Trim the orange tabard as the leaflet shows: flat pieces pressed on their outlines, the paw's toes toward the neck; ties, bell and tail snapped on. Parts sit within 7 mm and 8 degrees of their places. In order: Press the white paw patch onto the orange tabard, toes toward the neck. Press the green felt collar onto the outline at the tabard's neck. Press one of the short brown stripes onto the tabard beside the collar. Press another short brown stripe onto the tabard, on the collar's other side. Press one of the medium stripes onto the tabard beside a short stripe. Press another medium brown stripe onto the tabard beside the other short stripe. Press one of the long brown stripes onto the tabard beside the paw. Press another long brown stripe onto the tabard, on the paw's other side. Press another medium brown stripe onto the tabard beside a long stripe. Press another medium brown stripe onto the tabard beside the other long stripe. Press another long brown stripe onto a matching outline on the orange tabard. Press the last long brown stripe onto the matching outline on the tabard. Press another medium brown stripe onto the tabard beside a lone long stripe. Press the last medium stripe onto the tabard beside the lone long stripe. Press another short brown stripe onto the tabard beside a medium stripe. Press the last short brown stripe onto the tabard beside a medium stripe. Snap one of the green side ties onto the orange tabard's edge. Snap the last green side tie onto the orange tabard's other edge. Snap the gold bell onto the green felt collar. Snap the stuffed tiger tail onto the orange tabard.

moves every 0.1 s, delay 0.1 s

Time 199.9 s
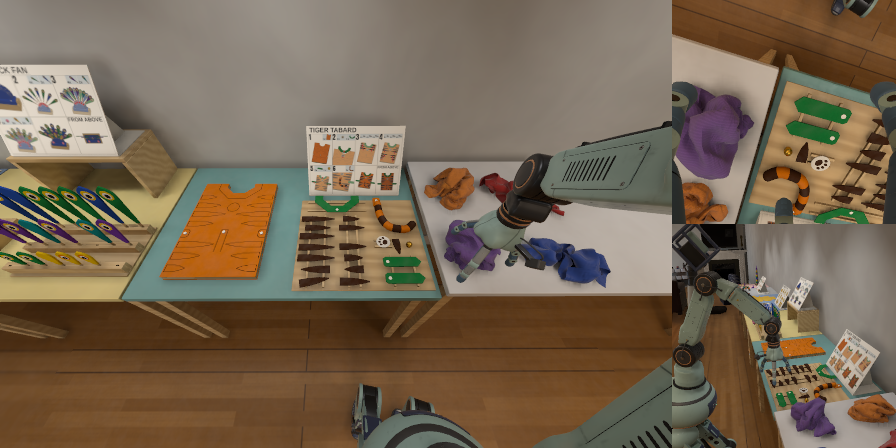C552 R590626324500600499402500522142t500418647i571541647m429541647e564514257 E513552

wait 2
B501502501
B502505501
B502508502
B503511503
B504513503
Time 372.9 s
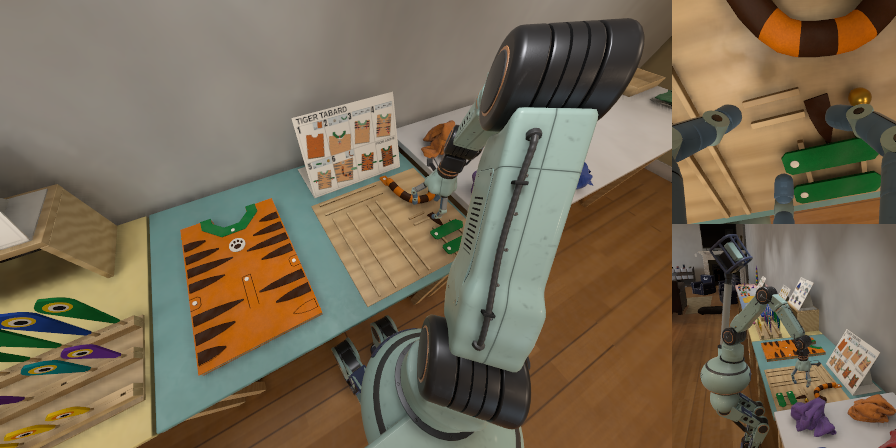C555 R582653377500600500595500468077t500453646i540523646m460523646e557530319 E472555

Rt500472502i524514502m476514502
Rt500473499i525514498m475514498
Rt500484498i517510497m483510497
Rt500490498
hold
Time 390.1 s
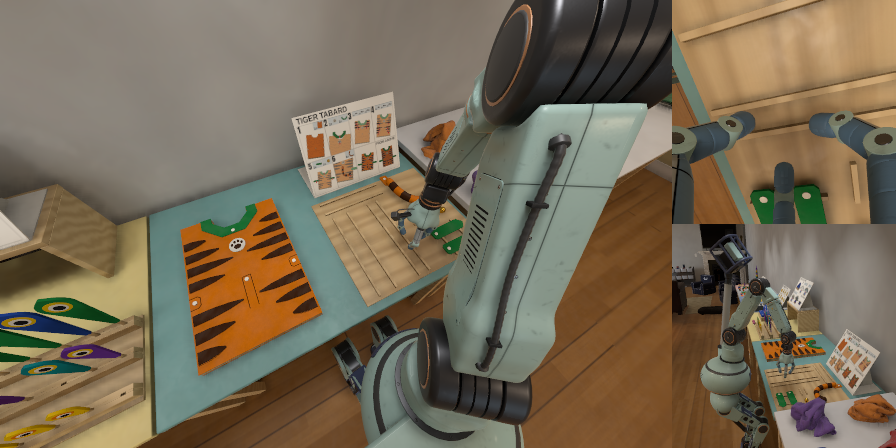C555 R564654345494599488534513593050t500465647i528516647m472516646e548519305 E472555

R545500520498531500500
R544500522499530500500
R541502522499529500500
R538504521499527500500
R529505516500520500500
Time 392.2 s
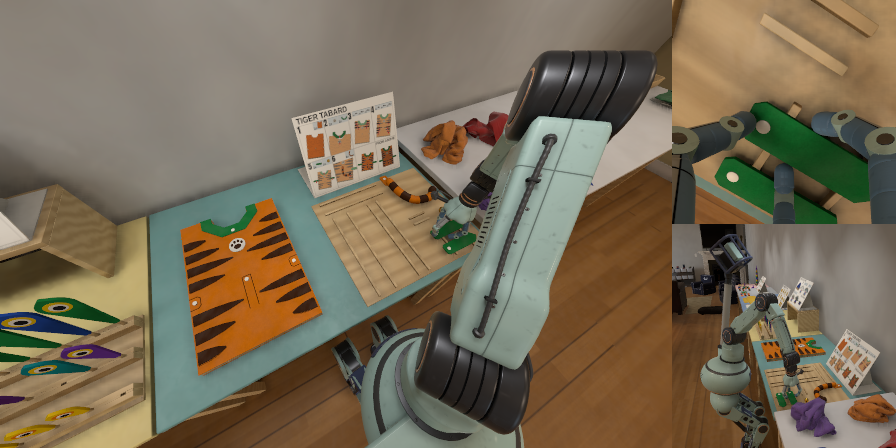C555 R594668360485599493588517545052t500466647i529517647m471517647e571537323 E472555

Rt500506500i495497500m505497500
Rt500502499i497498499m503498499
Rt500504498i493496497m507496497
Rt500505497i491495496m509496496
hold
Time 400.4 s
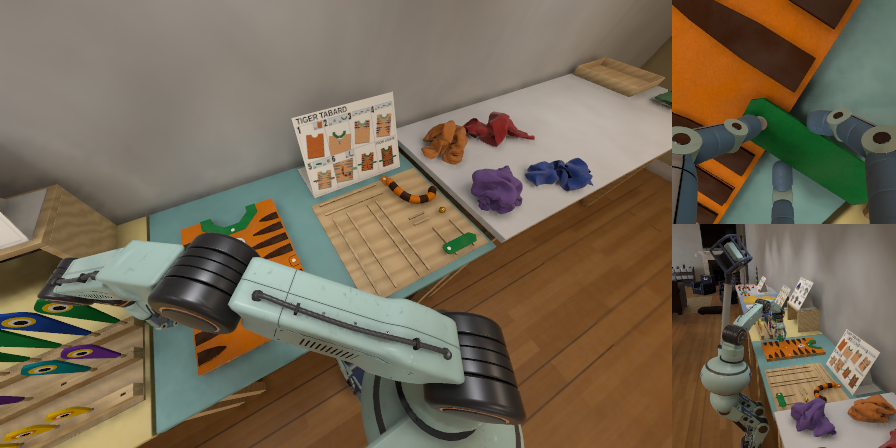C555 R393665294520598509413521456050t500466647i530516647m472516646e461572277 E472555

Rm497502500
Ri500501500
hold
Ri500499500
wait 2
R501490500
R505481501t500501500i499499500
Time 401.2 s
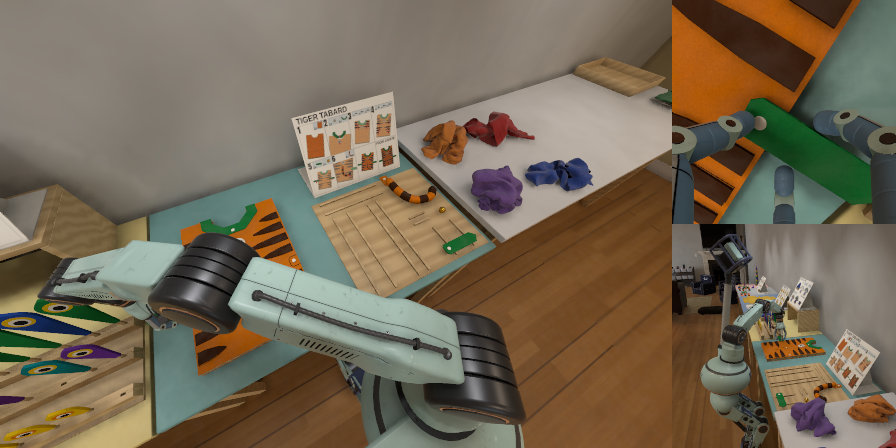C555 R393663294520598509413521456055t500465647i531518647m469518646e461571277 E472555

R521479505500502500500t500504499i495497499m505497499
R539483510499503500500t500501500i499500500m500499500
R550490512498505501500m500499500
R553496513498507501500
R553499513498508501500
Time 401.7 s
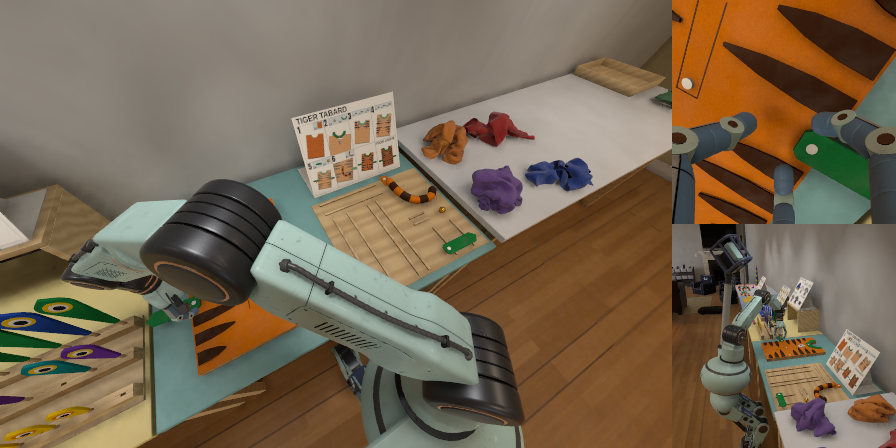C555 R410656298518598506410519461052t500466646i529517646m470517646e471552280 E472555

R553500513498508501500
R554500513498508501500
R554500513498508501500
R552500513499508501500
R554500514499508501500
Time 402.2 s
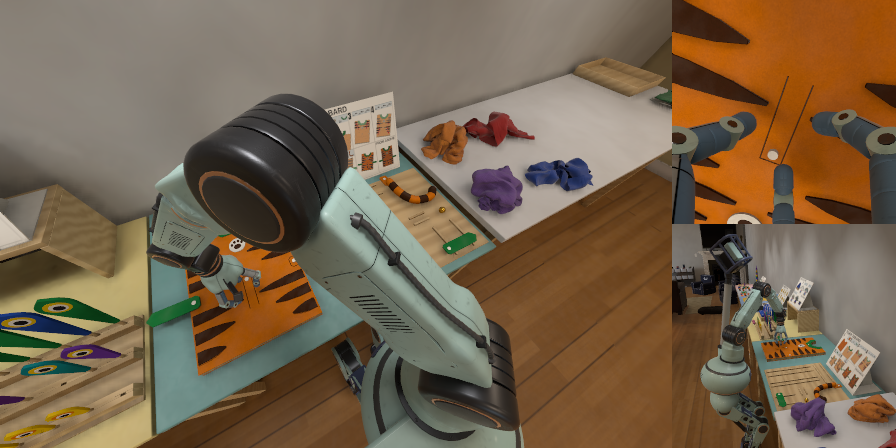C555 R439656305516599501404515475052t500466647i529517647m470517646e488534287 E472555

R553500514498508501500
R553500514498508501500
R552500514499508501500
R553500516499508502500
R552500519499508502500
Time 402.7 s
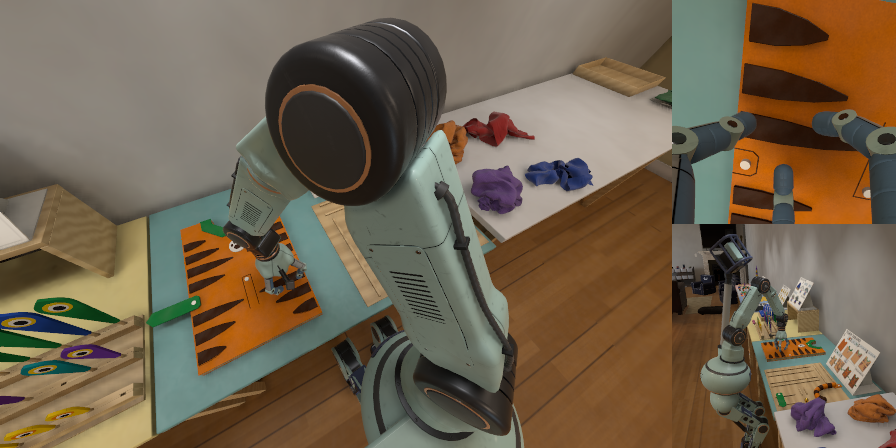C555 R468656313512599496401511489052t500466647i529517647m470517646e505524291 E472555

R551500522499508501500
R548500524499507501500
R547500527499507501500
R548500528499508501500
R547500528500508502500
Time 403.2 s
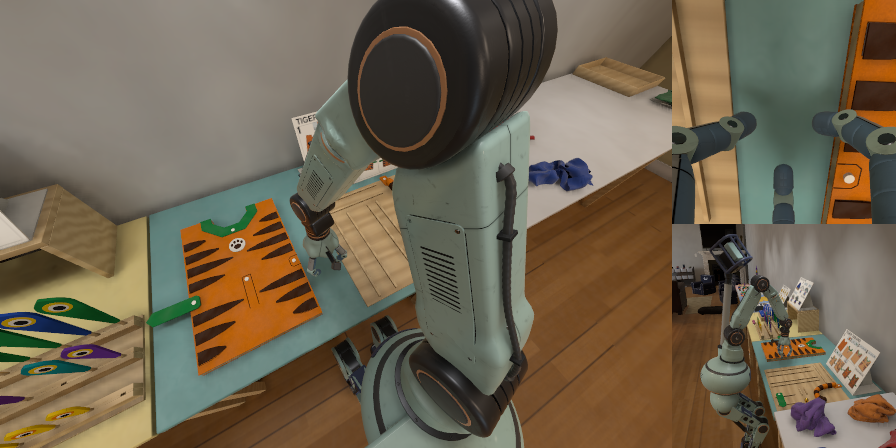C555 R497656327506599491400506505052t500466647i530517647m470517646e521519297 E472555

R549500527500508502500
R550500524500508501500
R551500522500508501500
R552500519500508501500
R553500515500507501500
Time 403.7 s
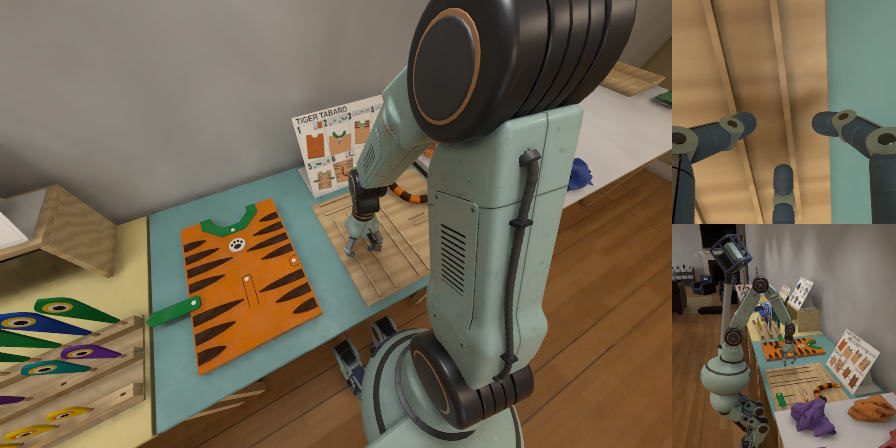C555 R524656339500599490402502520052t500466647i530517647m470517646e533519302 E472555

R554500511500507502500
R554501508500508502500
R555501505499508501500
R555500502499508501500
R556500499500508501500
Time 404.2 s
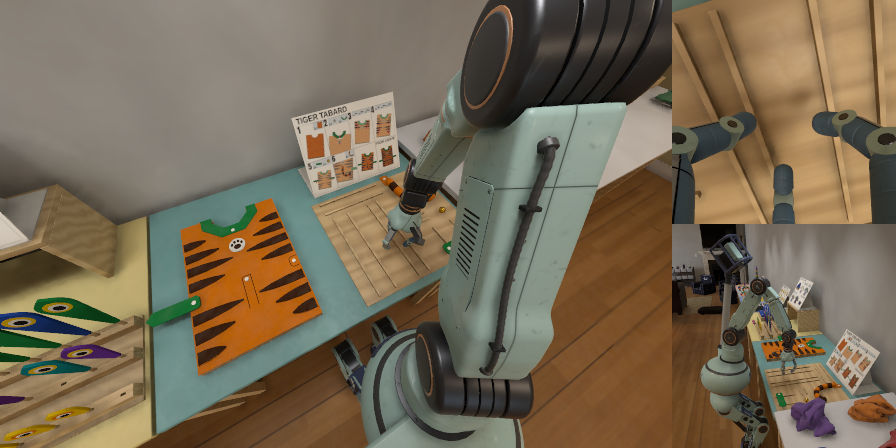C555 R554656343494599489406498534052t500466647i530517647m470517646e545519305 E472555

R556500497500508501500
R554500497500507502500
R555501499500507502500
R555501502500508501500
R553502505500508501500
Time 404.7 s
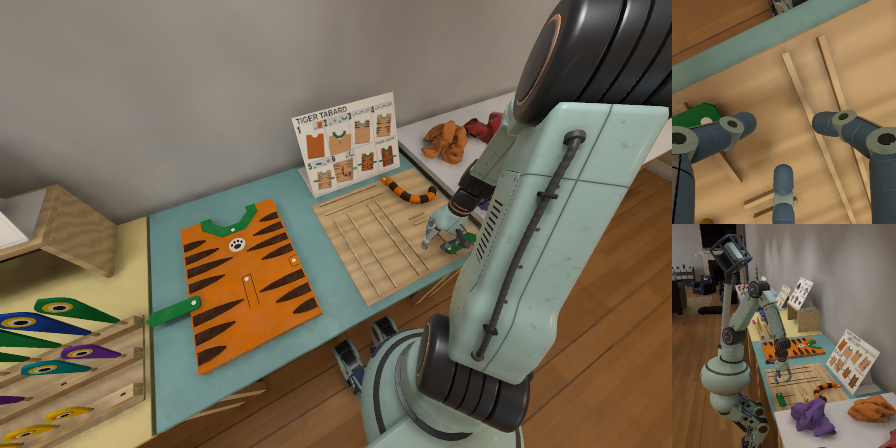C555 R581656342488599491412493546052t500466647i530517647m470517646e558521308 E472555

R550505508500507501500
R539507508500505501500
R526508506500503500500
R513505503
hold
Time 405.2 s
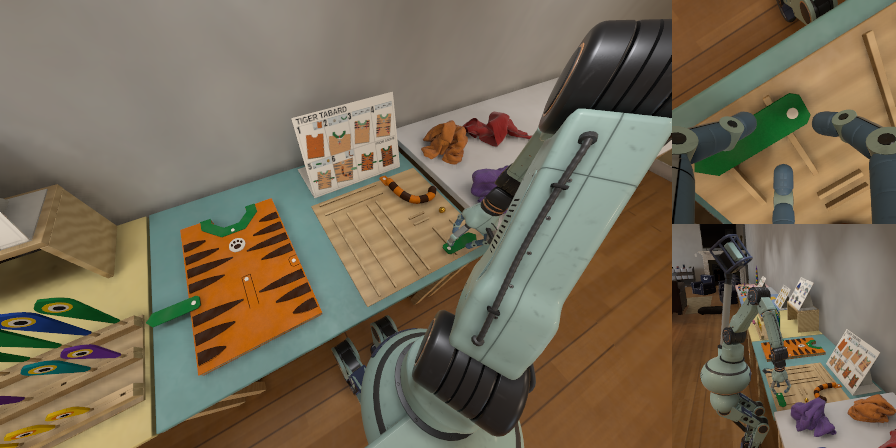C555 R602659345485599492417491555052t500466647i530517647m470517646e573528313 E472555

hold
R499500500500500500500
R499502500
R500510500
R500517500
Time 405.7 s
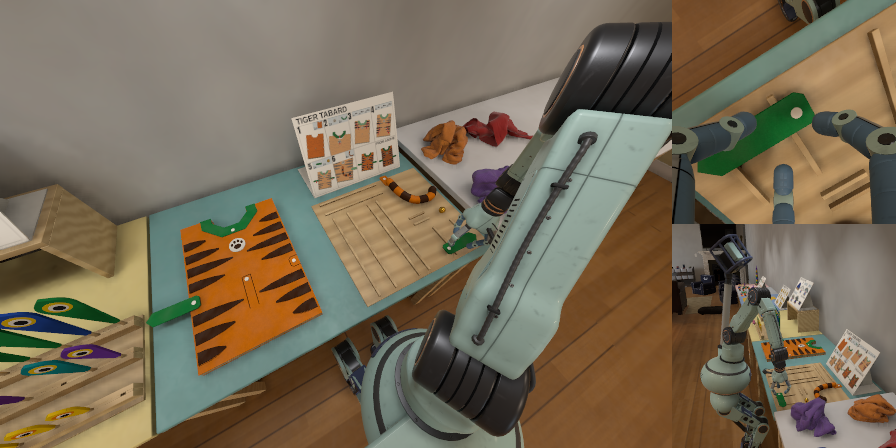C555 R602660345485599492417492555052t500466647i530517647m470517646e573528313 E472555

R500517500
R500514500
R500510500
R500506500
R500503500
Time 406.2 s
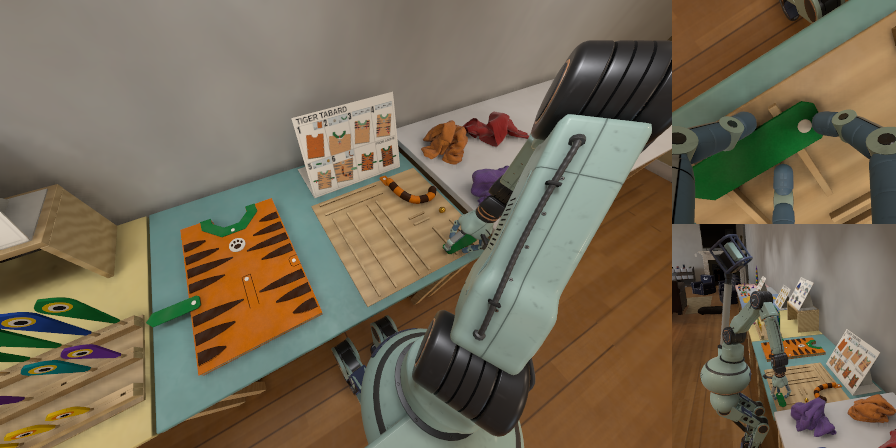C555 R602668345485599492417492555052t500466647i530517647m470517646e575533317 E472555

hold
hold
Rt500505500i496497500m504498500
hold
Rt500505500i496497500
